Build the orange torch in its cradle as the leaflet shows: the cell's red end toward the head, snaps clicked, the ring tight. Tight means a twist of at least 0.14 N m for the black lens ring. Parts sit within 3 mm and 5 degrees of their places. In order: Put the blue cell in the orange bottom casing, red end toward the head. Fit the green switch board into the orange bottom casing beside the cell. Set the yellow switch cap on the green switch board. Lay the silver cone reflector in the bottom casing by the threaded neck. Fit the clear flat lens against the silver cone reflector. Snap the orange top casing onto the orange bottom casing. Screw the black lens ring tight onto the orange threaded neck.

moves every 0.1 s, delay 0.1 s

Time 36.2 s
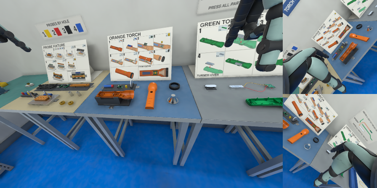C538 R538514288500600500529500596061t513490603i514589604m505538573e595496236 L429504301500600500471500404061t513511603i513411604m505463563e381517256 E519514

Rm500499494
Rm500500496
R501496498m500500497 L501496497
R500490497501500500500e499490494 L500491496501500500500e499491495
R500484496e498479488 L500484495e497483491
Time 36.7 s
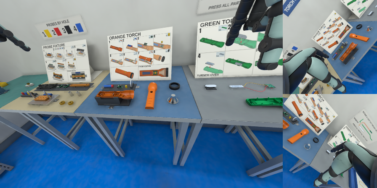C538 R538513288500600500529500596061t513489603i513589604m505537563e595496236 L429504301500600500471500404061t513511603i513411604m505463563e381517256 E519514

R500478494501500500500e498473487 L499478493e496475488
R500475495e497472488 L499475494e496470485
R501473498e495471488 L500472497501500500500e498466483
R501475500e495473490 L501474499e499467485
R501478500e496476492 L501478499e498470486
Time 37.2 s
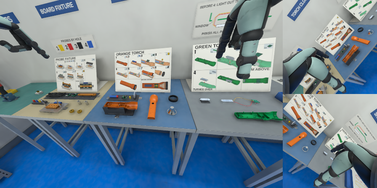C534 R541517296500600501530499595061t513489603i513589604m505537562e596497237 L432507309500600501470501405061t513511603i513411604m505463563e383519259 E519514

R501481499501500500500e497478493 L500481499e497473487
R501480499e497478494 L501480498e498472487
R501480499e497478494 L501480498e498471487
R501480498e497477494 L500479499e499470487
R501479499e496477494 L501479499e500469486
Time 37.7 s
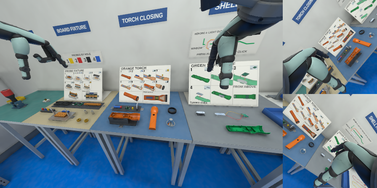C529 R544522305501600501530499595061t513489603i513589604m505537562e597500240 L435513319500600501469501405061t513511603i513411604m505463563e385519262 E519514

R501480499e496478495 L501480499e500469487
R501481499e496479495 L501480499e500469487
R501481500500500500500e496478495 L501480499e501468487
R501480500e495478495 L501479499e502467486
R501479499e495478495 L501479499e504466487
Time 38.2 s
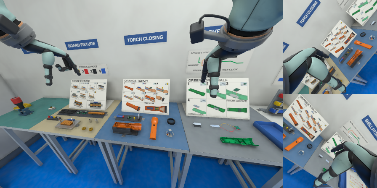C526 R548527314501600501531499595061t513489603i513589604m505537562e597503245 L439518329500600501469501405061t513511603i513411604m505463563e388517264 E519514

R502480499e496479495 L501480499500500500500e504468488
R502481500e496480496 L501480500e504469489
R501482500e496480497 L501481500e505469490
R501484500499500501500e496480497 L501483500500500500500e504470490
R501489500e497482498 L501488500e502473492
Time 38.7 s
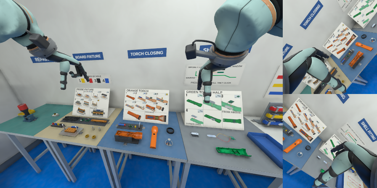C522 R551531322500600501531499595061t513489603i513589604m505537562e597505249 L442522337500600501468500405061t513511603i513411604m505463563e393513265 E519514

R502494501e499490499 L501494500e502483495
L501498500500500500500
hold
hold
hold
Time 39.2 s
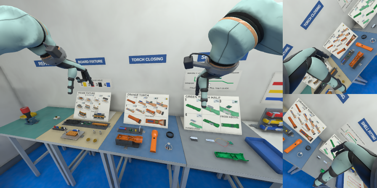C521 R552535325500600500532500595061t513489603i513589604m505537562e597505251 L443526341500600500468500405061t513511603i513411604m505463563e395511265 E519514

hold
B502502501
B510509505
B520519510
R497501506 B529528514
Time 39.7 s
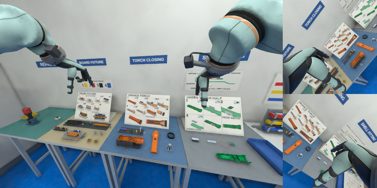C521 R552534326499600501532500595061t513489603i513589604m505537562e597505252 L443524341499600501468501405061t513511603i513411604m505463563e394511267 E519514

B536534517
B540539520
B542541521
B541539520
B537535518
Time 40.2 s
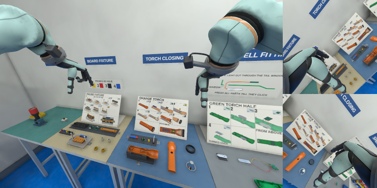C521 R552535325500600499532501595061t513489603i513589604m505537562e599505246 L443526341500600500468500405061t513511603i513411604m505463563e397510262 E519514

B530529515
B522521511
B512512506
hold
hold
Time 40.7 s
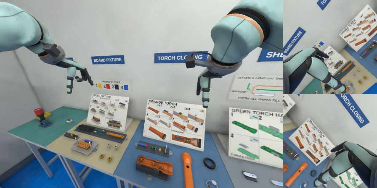C522 R552535324500600499532501595061t513489603i513589604m505537562e599504248 L443525340500600500468500405061t513511603i513411604m505463563e395510262 E519514

hold
hold
hold
hold
hold
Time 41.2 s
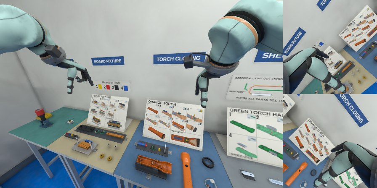C521 R552535325500600500532500595061t513489603i513589604m505537562e597505251 L443525341500600500468500405061t513511603i513411604m505463563e394511265 E519514

hold
hold
hold
E494508
E479532
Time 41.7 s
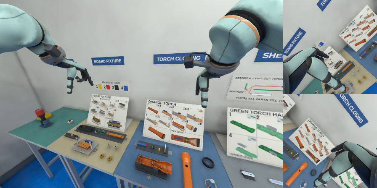C521 R552534325500600500532500595061t513489603i513589604m505537562e597505251 L443525341500600500468500405061t513511603i513411604m505463563e394511265 E519514

E458564
E439593
E431606
E436598
E453572
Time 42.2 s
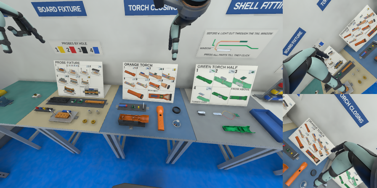C545 R525526337500600500506500600061t513489603i513589604m505537562e588496278 L416516324500600500494500400061t513511603i513411604m505463563e389502238 E503537

R501499499
hold
hold
hold
hold
hold
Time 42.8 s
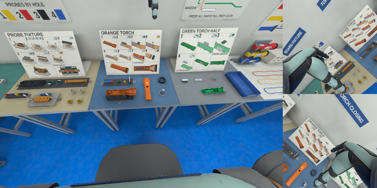C556 R511522342500600500493500600061t513489603i513589604m505537562e581492290 L404513315500600500507500400061t513511603i513411604m505463563e388498226 E496548

hold
L504506502t500495501i500505501
L506515506t500489501i500511501
L510525511t500488501i500511501
L513534515t500487500i500512500
L514539517t500488500i500513500
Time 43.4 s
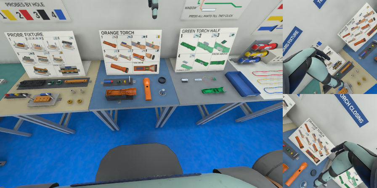C556 R511522342500600500493500600061t513489603i513589604m505537562e582492290 L407522319499600500507500400045t513500605i513422605m505463563e388499228 E496548

L515542518t500488500i500513500
L516543519
L516543519t500489499i500510499m500500499
L516543518t500501500i500501500m501500500e508498524
L516542518t500498500i500502500e503506528
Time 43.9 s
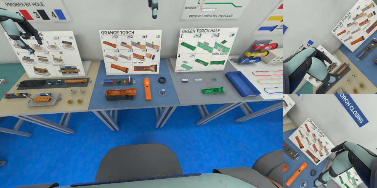C556 R511522342500600500493500600061t513489603i513589604m505537562e581492290 L415546330499600499507499400021t513484604i513439605m505463562e391497236 E496548

L516543519t500494499i500507499e502510531
L515543519t502476494i503523493m500500498e503512533
L515543519t500498500i499500500m499500500e504515534
L515543519e505518534
L516543519m500500501e508519534
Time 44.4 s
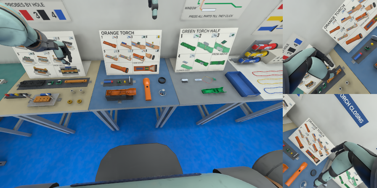C556 R511523342500600500493500600061t513489603i513589604m505537562e581492290 L423571341499600499507499400005t514474603i514449603m505463562e393502253 E496548

L516542519e511520534
L516543519e505532533
L514538517e495542525
L506521509e493532513
L501505502
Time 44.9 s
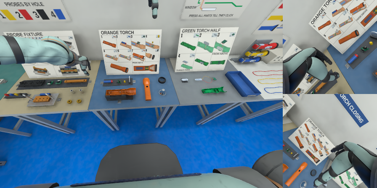C556 R511522341500600500493500600061t513489603i513589604m505537562e581492290 L431594351499600499507499400018t513482604i512440605m505463562e396517270 E496548

hold
hold
hold
hold
hold
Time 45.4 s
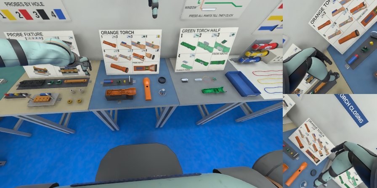C556 R511522341500600500493500600061t513489603i513589604m505537562e581492290 L431594351500600500507500400018t513482604i512440605m505463562e395520271 E496548

L501497499
hold
hold
hold
hold
L499498499
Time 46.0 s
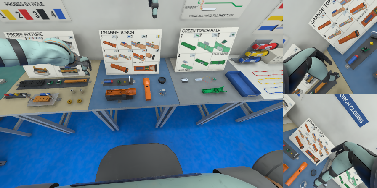C556 R511522341500600500493500600061t513489603i513589604m505537562e581492290 L431593351500600500507500400018t513482604i512440605m505463562e395519270 E496548

L493492498501499502500
L481482497502497504500
L468472495503495507500
L457463490503493509500
L447456484503491511500e486485470
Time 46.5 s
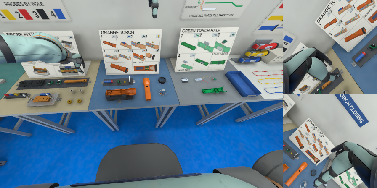C556 R511522341500600500493500600061t513489603i513589604m505537562e581492290 L422587350494600503511503401018t513482604i512440605m505463562e392517265 E496548

L441452476502489511500e483487463
L439452467501487510500e480494457
L440458459500487508500e478503454
L445469454499488505500e477515455
L453483454498488500500e478526459
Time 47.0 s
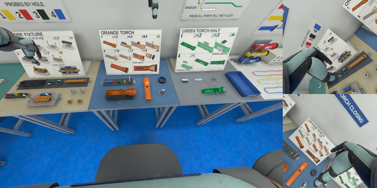C556 R511522342500600500493500600061t513489603i513589604m505537562e581492290 L389563336476597504530511405018t513482604i512440605m505463562e380514242 E496548

L464499459498490496500e479537467
L479512468499494493500e482547477
L496522480499498491500e486553490
L512527491498502491500e491554504
Re498500501 L527527502497507491500e496554517
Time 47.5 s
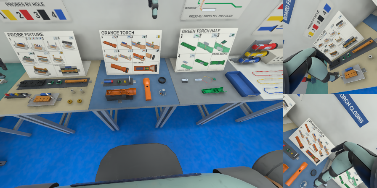C556 R511522342500600500493500600061t513489603i513589604m505537562e582492291 L374565317486599500543506410018t513482604i512440605m505463562e369538226 E496548

L539523510498511492500e502550528
L546516514499513493500e506545533
L549509516500514495500e510538536
L547504515501514497500e512531535
L542500512501513498500e513523532
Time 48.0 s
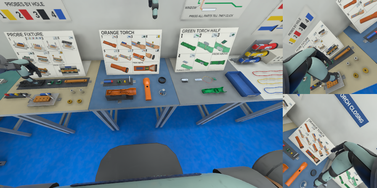C556 R511523342500600500493500600061t513489603i513589604m505537562e582492290 L395577323499600498524498403018t513482604i512440605m505463562e371563240 E496548

L535498509501510499500e511517526
L525497506502507499500e509511519
L513497502501504500500e505507510
Le502503504
hold
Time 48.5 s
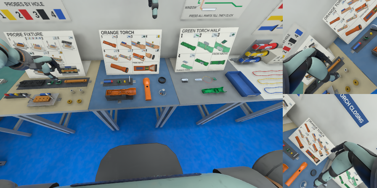C556 R511522342500600500493500600061t513489603i513589604m505537562e581492290 L411577327500600500507500400018t513482604i512440605m505463562e375571252 E496548

hold
hold
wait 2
L502498498
hold
hold
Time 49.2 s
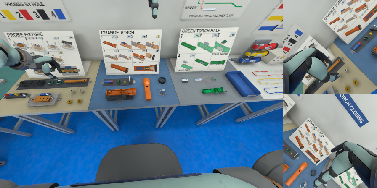C556 R511522342500600500493500600061t513489603i513589604m505537562e582492290 L411577327500600500507500400018t513482604i512440605m505463562e375571252 E496548

L505503504
L509510510
L515518516
L519525521
L522528525e523527521
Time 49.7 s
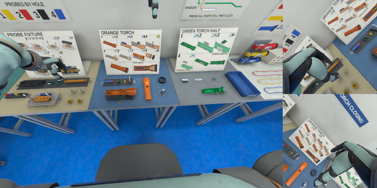C556 R511522342500600500493500600061t513489603i513589604m505537562e582492290 L414582332500600499507499400018t513482604i512440605m505463562e378574257 E496548

L524530527e527529522
L525531527501501500500
L525532527
L524531528
L524531528
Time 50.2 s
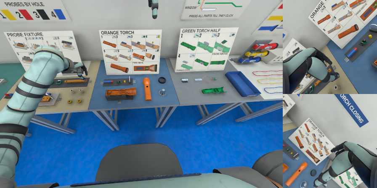C556 R511522342500600500493500600061t513489603i513589604m505537562e581492290 L426599347500600499507499400018t513482604i512440605m505463562e392587268 E496548

L524531527
L524531527
L522530525
L519527522
L514520516
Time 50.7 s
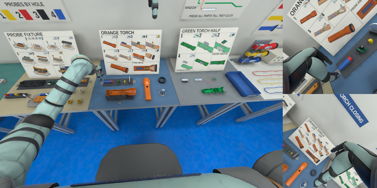C556 R511522341500600500493500600061t513489603i513589604m505537562e581492290 L439617363500600499507499400018t513482604i512440605m505463562e406593277 E496548

L509512510
L505505504
hold
hold
hold
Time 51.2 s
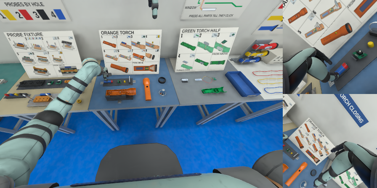C556 R511522341500600500493500600061t513489603i513589604m505537562e581492290 L443624368500600500507500400018t513482604i512440605m505463562e411594280 E496548

hold
L499504499
L498510500
L499513500501500499500
L499514499
L499511499
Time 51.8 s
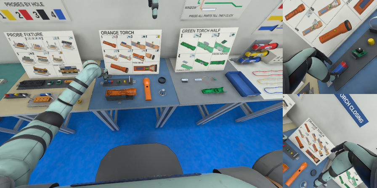C556 R511522341500600500493500600061t513489603i513589604m505537562e581492290 L443628368501600500507500400018t513482604i512440605m505463562e411595279 E496548

L500507499
hold
hold
Lt500497500i500502500
Lt500492500i501507500
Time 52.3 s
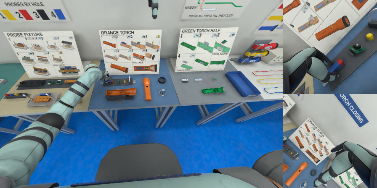C556 R511522341500600500493500600061t513489603i513589604m505537562e581492290 L442633368501600501507501400018t513482604i512440605m505463562e412597278 E496548

Lt500489500i501511500
L501499499t500497500i500502500
Lt501493498i501507498m500500498
Lt501487496i502511496m500500497
L500497499t501485495i502513495
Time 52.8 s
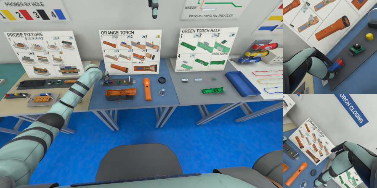C556 R511522341500600500493500600061t513489603i513589604m505537562e581492290 L442633368501600501507501400007t513474604i513448605m505463561e412597278 E496548

L500492499t501485495i502513495m500500497
L501486498m500500497
L503476494
L506467489m500500497
L513467479
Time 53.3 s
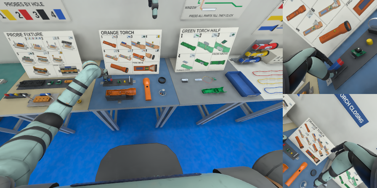C556 R511522341500600500493500600061t513489603i513589604m505537562e581492290 L443625367501600501507501400005t513473604i514448604m506463557e411596278 E496548

L520473468
L524484461m500500498
L526494457
L526499458
L523500462t502486496m500499498
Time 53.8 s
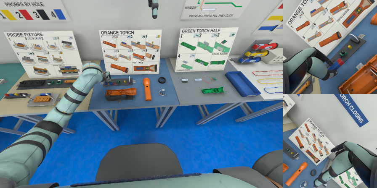C556 R511522341500600500493500600061t513489603i513589604m505537562e581492290 L454616348501600502507502400005t513473604i514448604m506463554e410600273 E496548

L518500471
L512500481
L506500490
L502499496
L501498498499500500500
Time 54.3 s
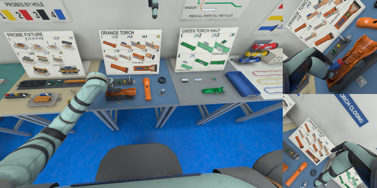C556 R511522342500600500493500600061t513489603i513589604m505537562e581492290 L461617337501600501507501400005t513473604i514448604m506462552e413606268 E496548

hold
hold
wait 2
L500503499
L500507499500499500500
L500507499
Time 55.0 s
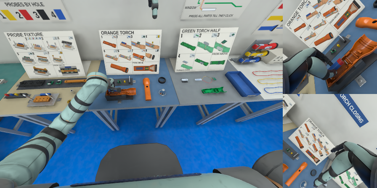C556 R511522342500600500493500600061t513489603i513589604m505537562e581492290 L461618337501600500507500400005t513473604i514448604m506462552e413606268 E496548

L500505499
L500504499
L501503499
hold
hold
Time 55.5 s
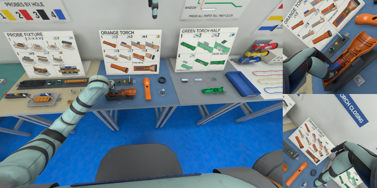C556 R511522342500600500493500600061t513489603i513589604m505537562e581492290 L461621337501600500508500400005t513473604i514448604m506462552e413607266 E496548

L500494499
L500490499
L501492499
hold
hold
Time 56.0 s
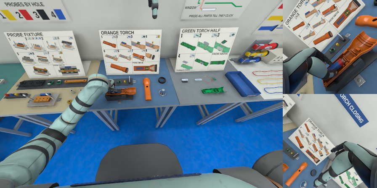C556 R511522342500600500493500600061t513489603i513589604m505537562e581492290 L461619337501600500507500400005t513473604i514448604m506462552e413606267 E496548

hold
hold
hold
L499498500
hold
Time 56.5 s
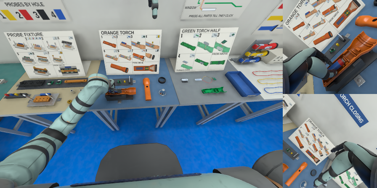C556 R511522342500600500493500600061t513489603i513589604m505537562e581492290 L461619337501600500508500400005t513473604i514448604m506462552e413606267 E496548

hold
hold
L500501499
L501503498
L501503498t503486495i502513496
